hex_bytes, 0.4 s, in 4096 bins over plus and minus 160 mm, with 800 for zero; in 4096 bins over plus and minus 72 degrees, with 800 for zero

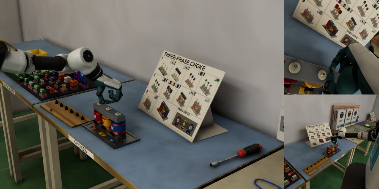R -124 540 1322, 0 100 0, 93 0 37, 0, tips 18 34 106, 19 54 108, 7 44 64, -10 42 58, -22 41 52. Base. Camera 663, 0 35 94, 100 1 0

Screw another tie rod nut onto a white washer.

8367CD8A1800800800FFF800800800800800800800800800800800800800800800800800800
